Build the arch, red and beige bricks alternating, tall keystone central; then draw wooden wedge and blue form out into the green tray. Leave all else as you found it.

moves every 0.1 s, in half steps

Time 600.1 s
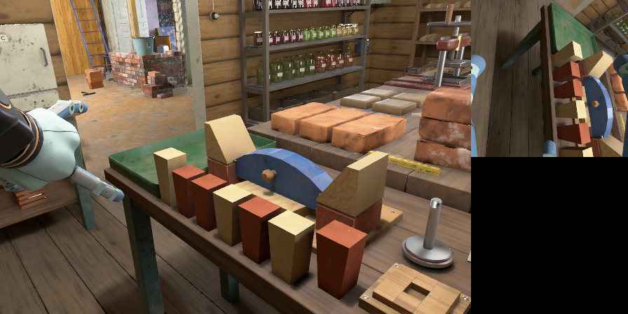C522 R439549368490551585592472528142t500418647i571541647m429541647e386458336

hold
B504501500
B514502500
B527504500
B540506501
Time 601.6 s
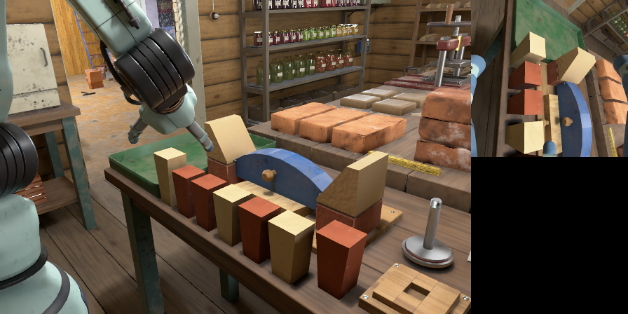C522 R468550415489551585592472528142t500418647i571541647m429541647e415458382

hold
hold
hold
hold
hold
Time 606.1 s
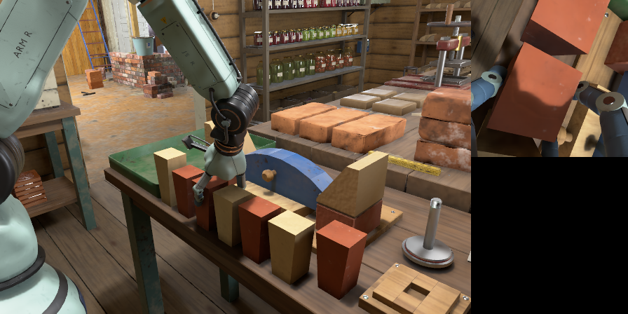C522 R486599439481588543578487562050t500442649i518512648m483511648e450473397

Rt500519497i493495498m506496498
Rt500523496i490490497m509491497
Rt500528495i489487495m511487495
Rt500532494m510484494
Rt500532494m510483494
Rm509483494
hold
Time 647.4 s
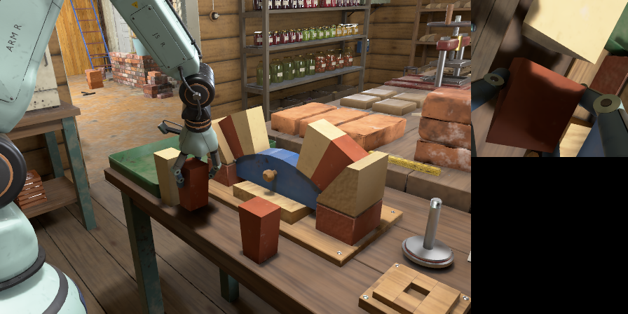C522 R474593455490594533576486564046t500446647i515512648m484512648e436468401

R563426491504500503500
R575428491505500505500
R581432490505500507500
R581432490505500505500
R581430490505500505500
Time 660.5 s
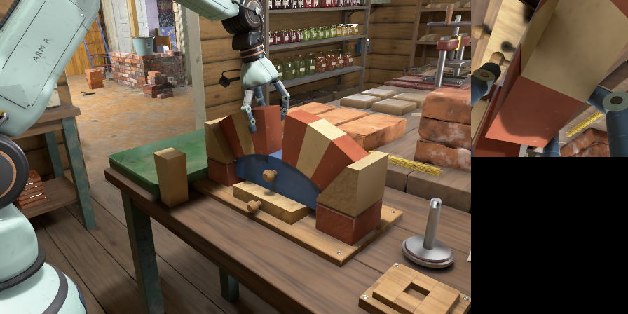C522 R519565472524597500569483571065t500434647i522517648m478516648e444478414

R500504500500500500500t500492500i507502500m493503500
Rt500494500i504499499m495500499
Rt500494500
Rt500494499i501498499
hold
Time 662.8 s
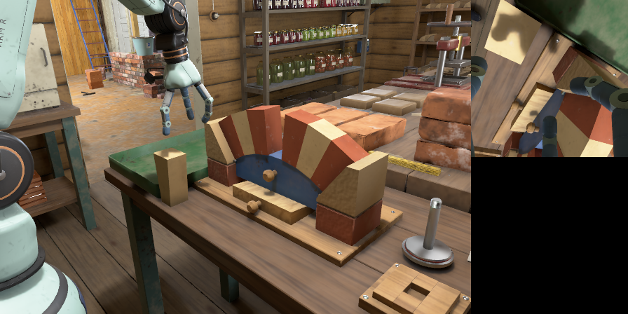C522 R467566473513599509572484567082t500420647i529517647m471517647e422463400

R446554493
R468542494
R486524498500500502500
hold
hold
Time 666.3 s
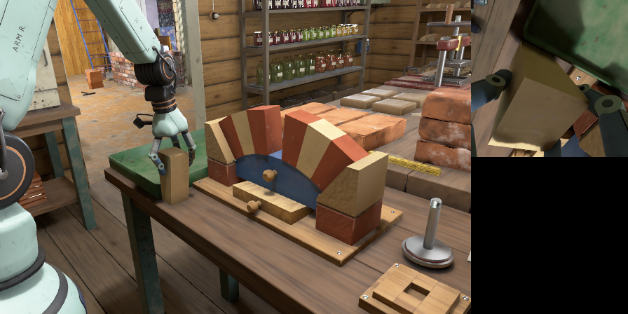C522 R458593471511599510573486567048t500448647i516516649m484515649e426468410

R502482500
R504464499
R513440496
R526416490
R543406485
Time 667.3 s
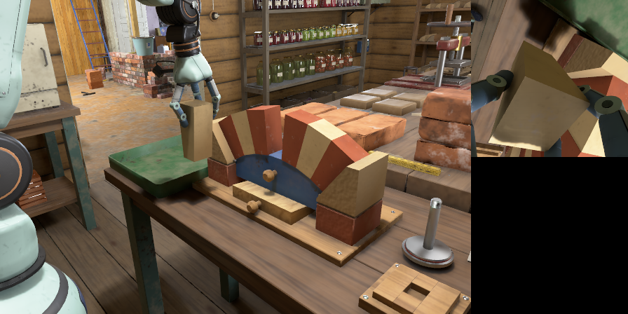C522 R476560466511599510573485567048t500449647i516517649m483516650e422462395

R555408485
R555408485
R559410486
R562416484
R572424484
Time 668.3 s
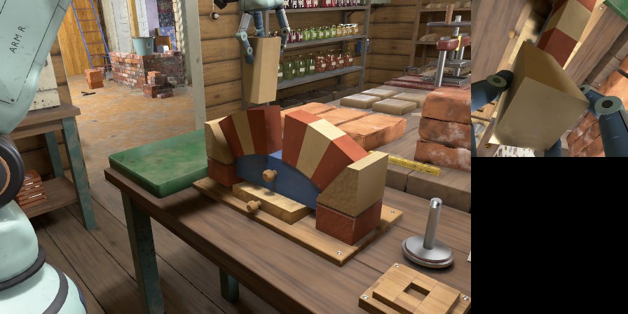C522 R518524459510599510573486567048t500450647i516517649m484516650e442471402

R566514506
R539514511
R515506509
hold
R498496500
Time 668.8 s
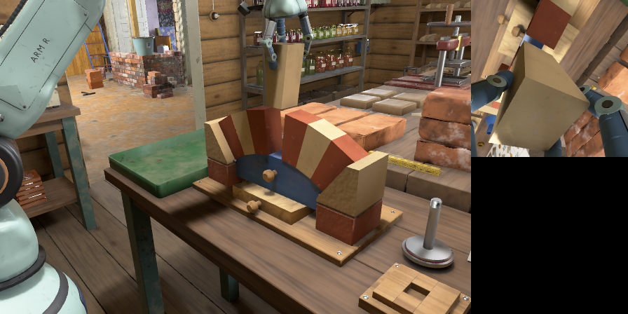C522 R529527461511599510573485567048t500450647i516517649m483516650e451478406

hold
hold
hold
R496494497
hold
hold
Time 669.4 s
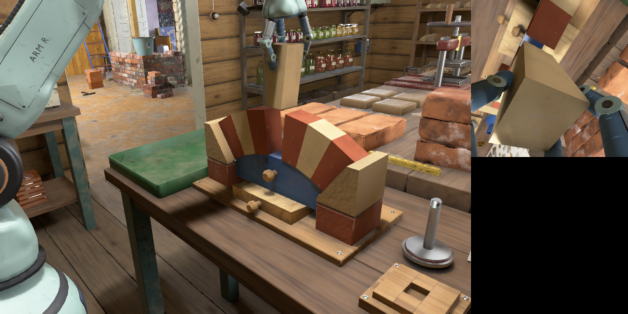C522 R529528461511599510573485567048t500450647i516517649m483516650e450477406

hold
R494514499500500500500
R492536499500500498500
R492552499503500496500
R494560497503500494500
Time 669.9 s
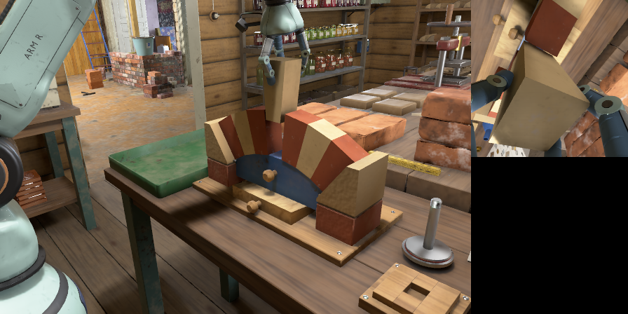C522 R528537461513598512572482567048t500450647i516517649m483516650e448475405

R496564497
R498562500
R498552500
R498544498
R496532499500500500500
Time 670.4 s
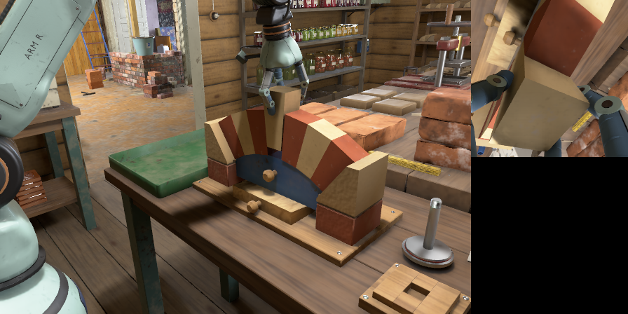C522 R528554460514598512572481567048t500450647i516517649m483516650e447475405

R496524501
R498516502
R497510504
R495504503
hold
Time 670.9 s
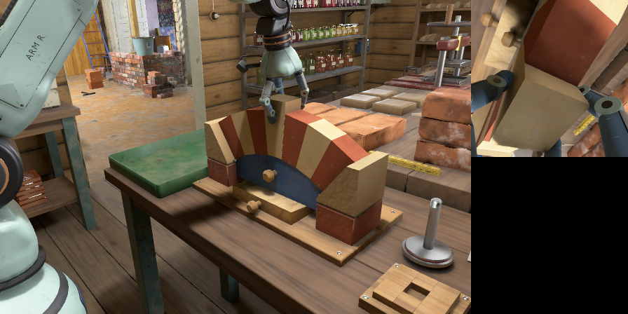C522 R528558460515598512572481567048t500450647i515517649m483516650e448476406

hold
Rt500488500i507504500m494503500
Rt500486500i510506500m489507500
Rt500482499
R500504500t500488500i512506500m488507500
R502504498t500493501i509501499m493501499
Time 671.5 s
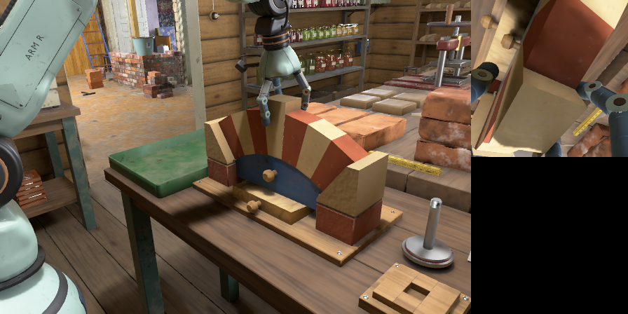C522 R527558461514598512572481567079t500431647i527524649m470524650e448476406

Rt500495501i506498498m496497498
Rt500494500i503496498m499496498
Rt500492499i502497499m500497498
Rt500493499
Ri501498499m499499499
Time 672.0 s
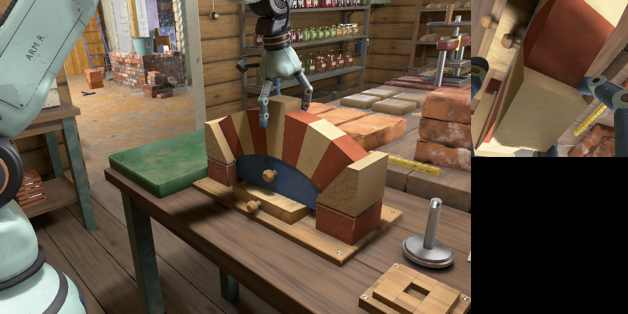C522 R527558461514598512572481567087t500420646i532520647m468519647e448476406

Ri502497499
Ri502497499
Ri502497499
hold
Ri502497500
Ri501497501
Ri500498501
Ri500498502
R498500500i499498501
hold
R500488502i498499499m500499501
R503468505i498499498
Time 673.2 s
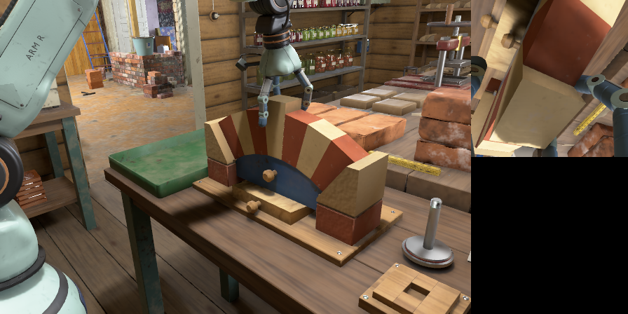C522 R527556461514598512572481567087t500420646i532519648m467519647e448476406

R500446500i498499497
R486430487i500500498
R469436470507504497500i502501500m500500499
R449464454516512491500i503501501
R442488447521516485500i502501501
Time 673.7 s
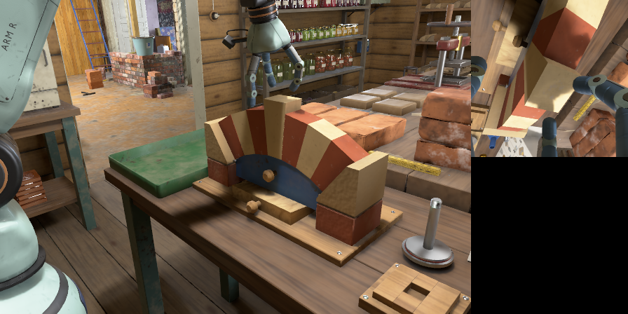C522 R520542454520596519575473560087t500420646i532519646m468518647e438467398

R444500449523518484500
R449508453525518486500
R451512457525518486500
R452512459521516487500
R458512464514512492500
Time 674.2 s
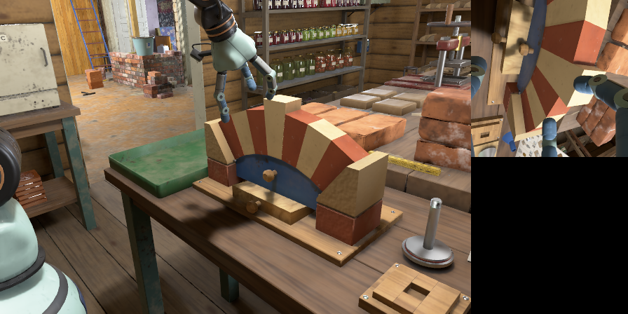C522 R506544442537586534578451540088t500420646i533519646m468519647e414458383

R474508475509508495500
R490504488
R498502498
hold
hold
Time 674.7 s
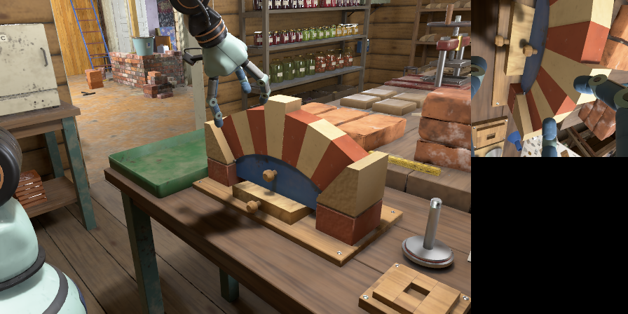C522 R504545439539585536578449536088t500420646i533519646m468519647e409457380

hold
hold
B499502500
B499506500
B498510500
B497514499
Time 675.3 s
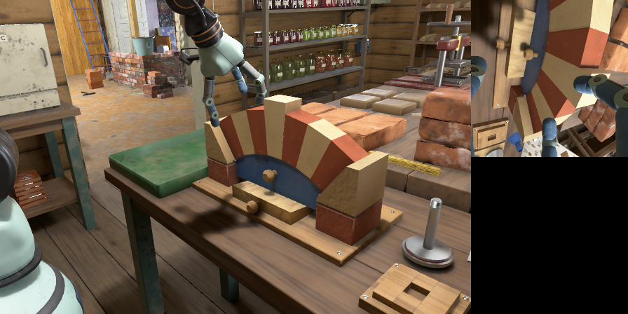C522 R502545441539585536578449536088t500420646i533519646m468519647e407457382

B497517499
B496521499
B496524500
B495527500
B495530499
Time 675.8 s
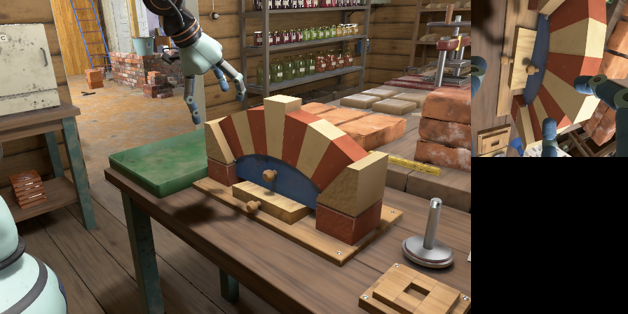C522 R490545447539585536578449536088t500420646i533519646m468519647e396457388

B494532499
B494534499
B494536499
B494536499
B493538499
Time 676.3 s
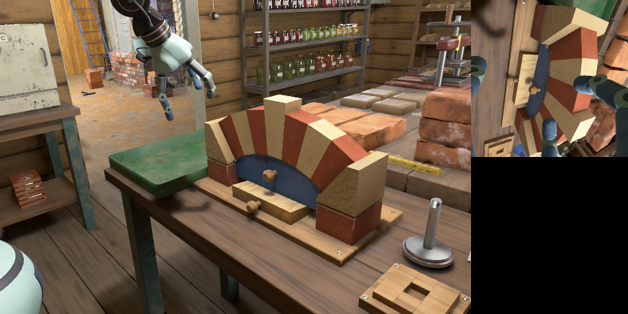C522 R474545457539585535578449536088t500420646i533519646m468519647e380457398

B493537499
B493537498
B493537498
B494537499
B494534499
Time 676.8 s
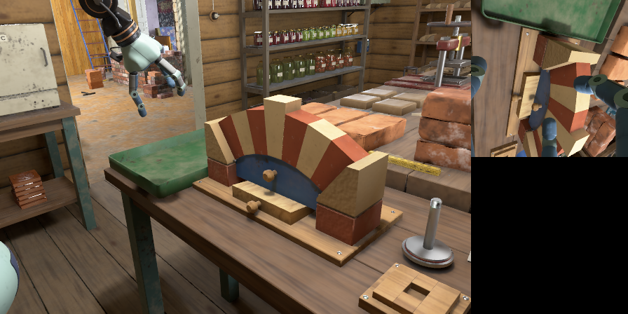C522 R455545467540585535578449535088t500420646i533519646m468519647e361457408

B494532499
B494530499
B495527500
B496525499
B497522499
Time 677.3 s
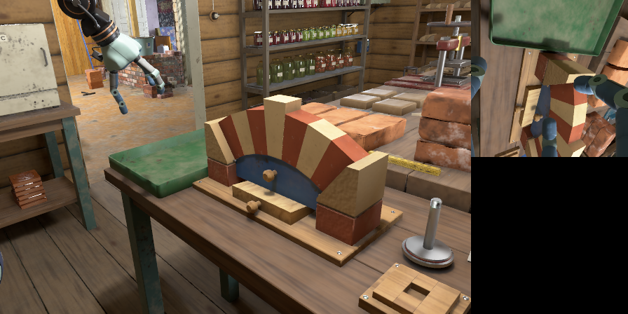C522 R443545475540585535579449535088t500420646i533519646m468519647e347457416

B497518499
B497514500
B498510500
B499507500
hold
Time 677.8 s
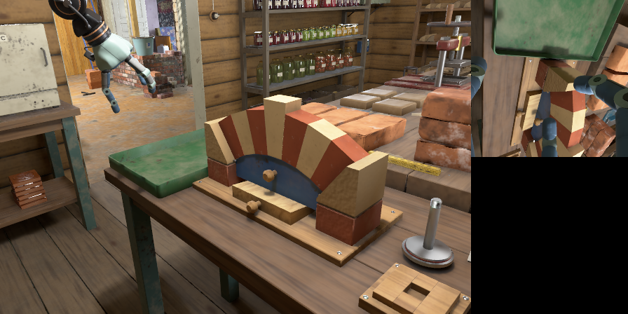C522 R437545478540585535579449535088t500420646i533519646m468519647e341457420

hold
hold
hold
hold
R516512491506504503500t500508501i496498500m504498500
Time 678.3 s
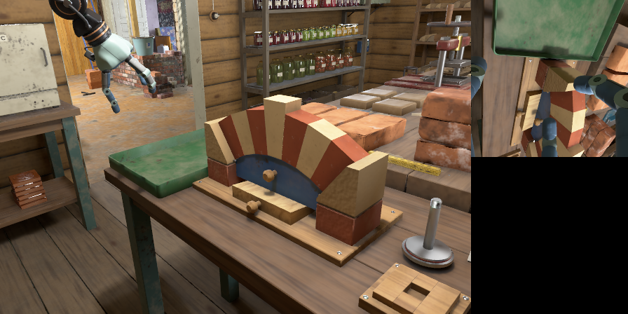C522 R438545478539585535579449534087t500420646i533519646m468518647e341457420

R534526478511508508500t500524500
R553536463515510509500t500523500i496497500m504498500
R565544453519512507500t500519499
R571550445522514504500t500514499
R571554443522516502500t500512500
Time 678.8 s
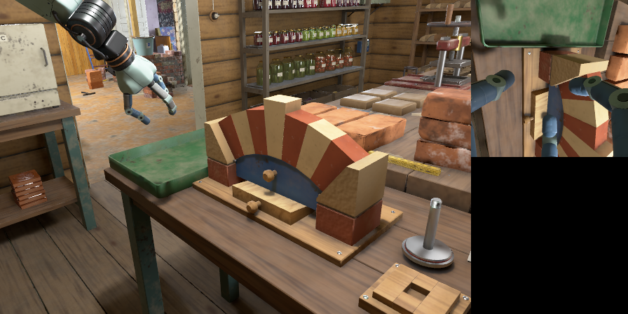C522 R454557466538581545585451517059t500452646i528516646m472516647e355460425

R565556444524514502500t500512500
R560560446524514502500t500512500
R560564450526514501500t500508500
R560570450529514499500t500506499i489494497m510494497
R558570449529516497500t500504500i499500500m501500500
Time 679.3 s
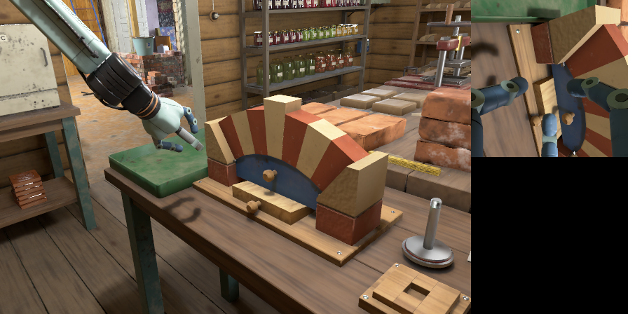C522 R471575452543569559587452493043t500466646i523513645m476514645e380469422

R555566453529516495500t500509498i490495497m510494497
R555566453530518493500t500502500i505503501m495503501
R553566451530518491500
R551564450528520489500t500497501
R547564449526520488500
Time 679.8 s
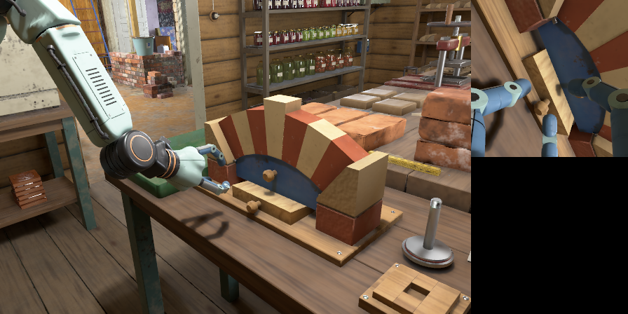C522 R486592439558547566580452465047t500469646i527516646m473516646e404487413

R545566453527520486500
R544566457525520486500
R537556476516514491500
R528542493509510494500
R514520502
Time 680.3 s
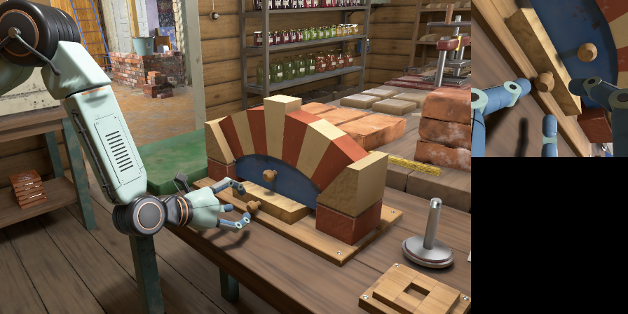C522 R497606432570531564570452447048t500468646i528516646m472516646e418507406

R504506503
R500500502
hold
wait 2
R502498500
hold
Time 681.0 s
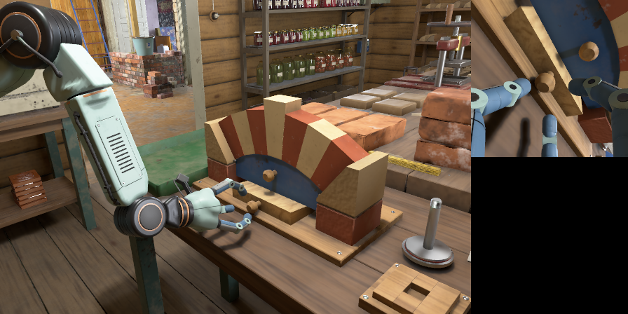C522 R497606432570531564570452447048t500468646i528516646m472516646e419508407

R502500502
hold
hold
hold
R509510508
R517518517502500500500
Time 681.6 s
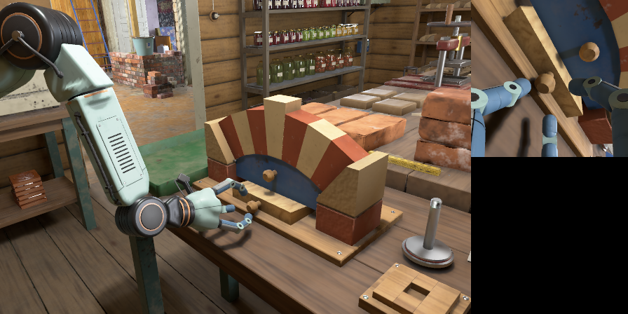C522 R498607433570531564570452447048t500468646i528516646m472516646e419509407

R522516522
R524510523
R524504523
R523502520
R514500513
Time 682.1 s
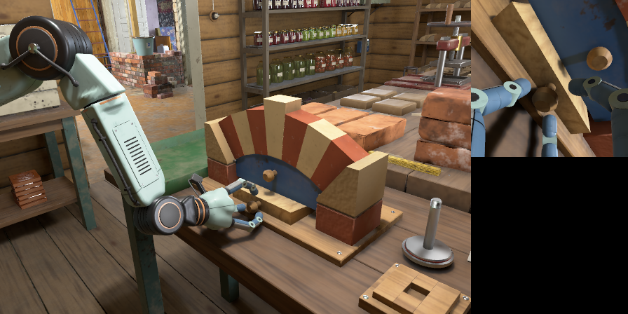C522 R504610439570531564570453446048t500468646i528516646m472516646e421514411

hold
R500500500
hold
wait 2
R500504500t500511500i491495500m509494500
R500508500500500502500
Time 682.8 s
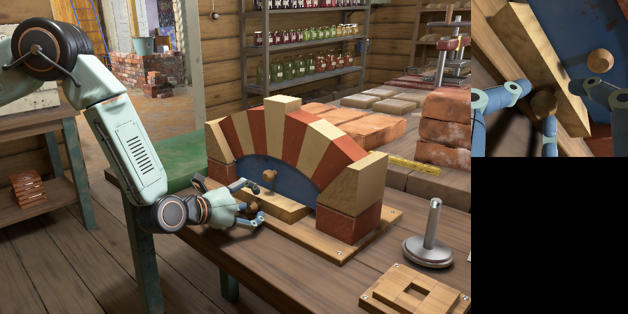C522 R505610440570531564570453446044t500471646i526515646m474515646e421514411

R500508500t500511500i490494500m510494500
R500506500t500503499i496497499m504497499
Rt500511495i486492493m513491493
Rt500519490i478487486m522485485
Rt500520489i478487485m523485484
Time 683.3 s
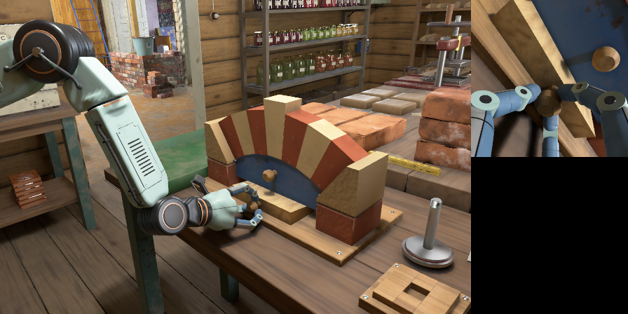C522 R505611440570531564570453446022t500481645i516509645m484511645e422515411

Rt500521489i477487484m524484483
Rt500523487i474485481m527482480
Rt500525485i471484478m530480477
hold
Rt500522487i474485481m527481480
Rt500517491i481489487m521484486
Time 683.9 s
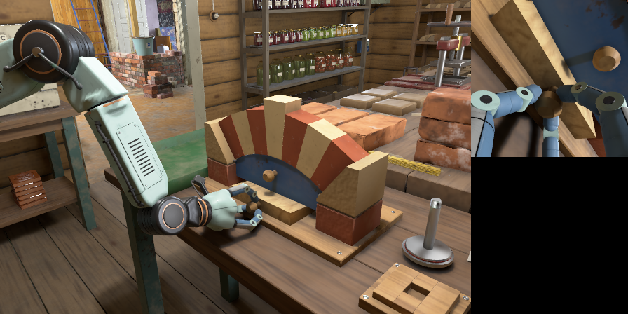C522 R505611440570532564570453446021t500482645i515509644m484511645e422515411

Rt500516492i481489488m520485487
R498500498m520484486
R493500495
R490500490
R484500487t500520489i477487484m524483483
R477500482t500523487i474486481m526481480
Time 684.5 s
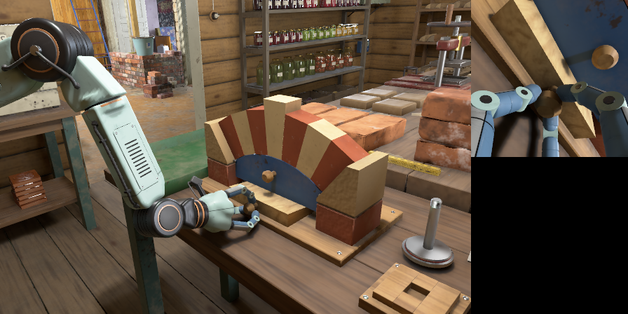C522 R503611438570531564570453446021t500481645i515509644m484511645e422514410

R470500474t500525485i471484478m529479477
R464498465500500498500
R453496457
R447488454500500500500
R451480457
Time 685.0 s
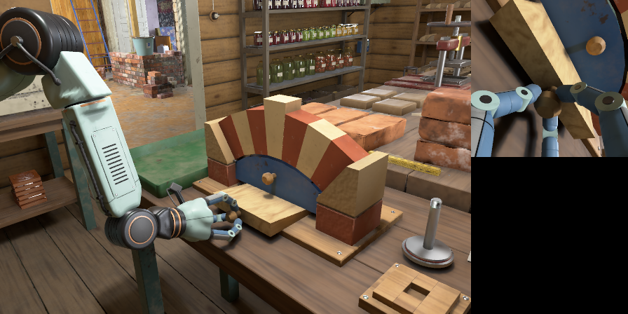C522 R493611429570531564570453446020t500481645i514508644m484510645e420510404

R454470459498500502500
R458464462
R461458467498498502500
R465452469498498502500
R465454469498500502500
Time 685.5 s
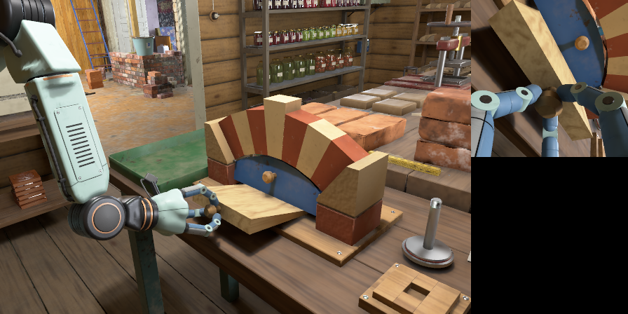C522 R482600419569536563571453448021t500482645i515509645m484510644e412498399

R462462465497500504500
R465462467497500506500i471483476
R478456478492500511500
R489450492487500514500
R498446502487500516500
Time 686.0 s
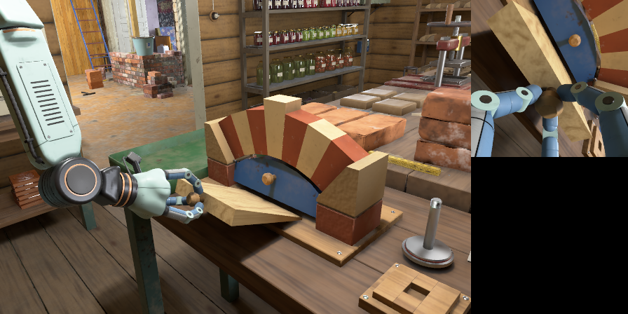C522 R475589413565549559576456452020t500482644i515509645m484510644e401484399

R505444507485498518500
R511444508483498517500
R516440513482500521500i470483475m528480478
R519438520482500523500
R521438522480500523500
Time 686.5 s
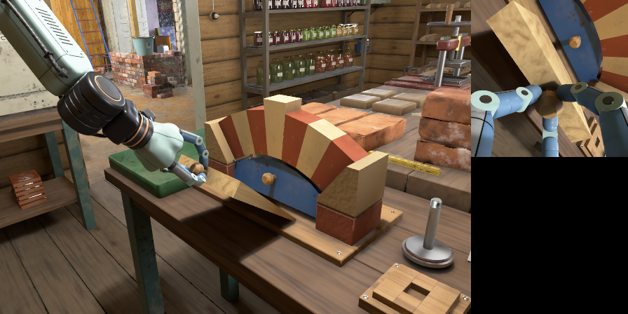C522 R478574416551571548585465461020t500482644i515509645m484510644e387472409

R524438523477500524500
R516436523477500526500
R502426521477502524500
R478422522483500517500
R452422532492496511500
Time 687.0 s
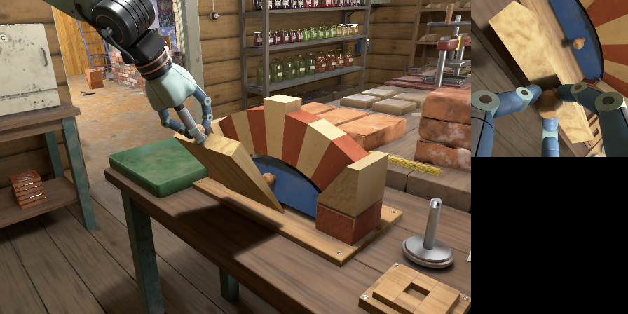C522 R478555422535588532591476467020t500482644i515509645m484510644e378467416

R437432548497494506500
R430446563500490502500
R428464573500486500500
R430480577502484500500
R431488581502484500500
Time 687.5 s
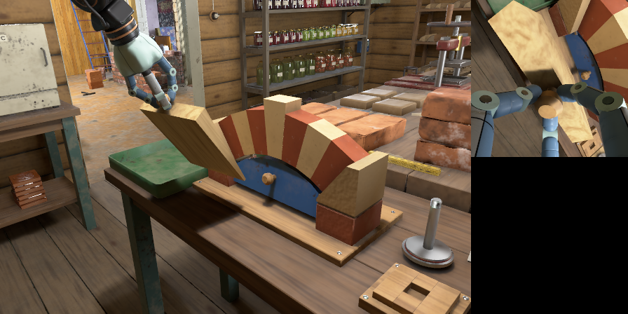C522 R458544440529589534595477478020t500482644i515509645m484510644e359460422

R430492583502484500500
R430492585502484498500
R432494584502486498500
R436496586502486500500
R441498591504486501500
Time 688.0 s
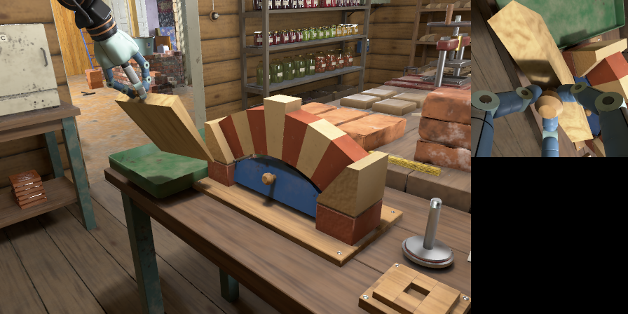C522 R441544462525590537597477490020t500482644i515509645m484510644e345457422

R451498595504486501500t500524486i470483474m528480479
R458498598502488500500
R470500602502490500500
R483500607
R501500608
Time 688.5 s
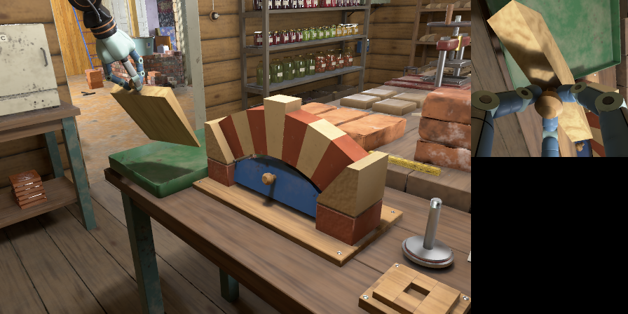C522 R430544492521590539597478499020t500482644i515509645m484510644e347458424

R521500601504498499500
R531502587
R536502561
R528498535
R514498513
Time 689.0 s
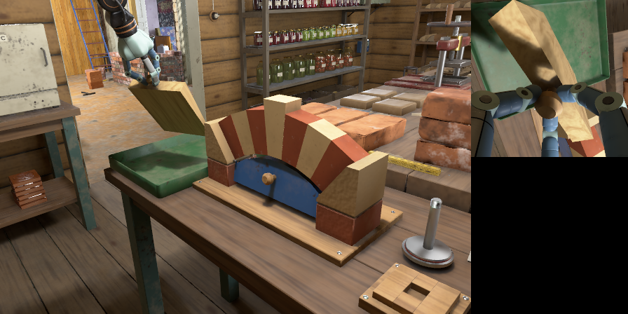C522 R437545510521589540597478500020t500482644i515509645m484510644e359462433

hold
hold
R500496500
R507500507
R519504518504500499500
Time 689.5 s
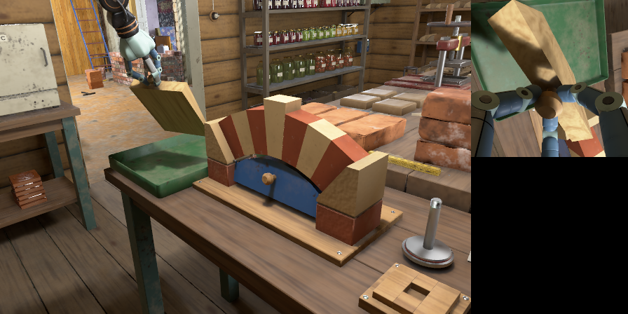C522 R438545511521589540597477500020t500482644i515509645m484510644e360463434

R535512533507500497500
R551518546507500495500
R561522555507500495500
R566526562509500495500
R563534560509500495500
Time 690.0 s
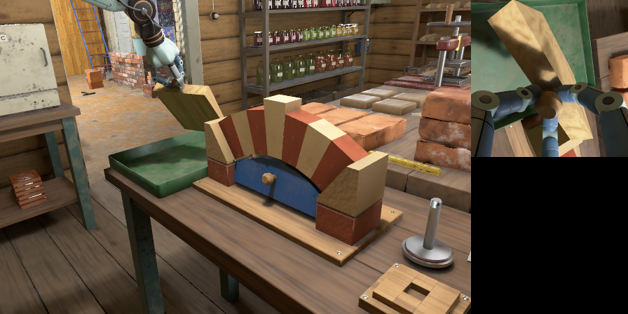C522 R454552526523587545597475499020t500482644i515509645m484510644e373471444

R559542557509502495500
R537556533514500492500
R502570490520500489500
R479566460522500488500
R475548455521500487500
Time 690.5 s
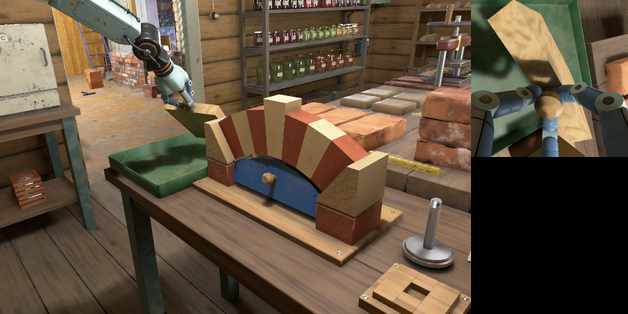C522 R457569527528578556595469495020t500482644i515509645m484510644e379476448

R479540460518500489500i470483473m527480479
R480540462518500489500
R482536466520500489500
R489526472518500491500
R497512485509502494500
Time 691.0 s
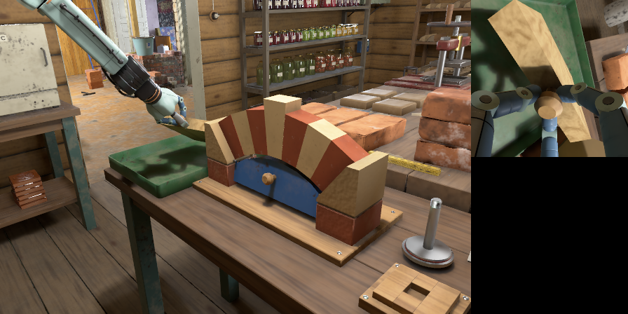C522 R453578519534567566593464490020t500482644i514509645m483510644e379475445

hold
hold
R500496500504498499500
hold
R500496500502500498500
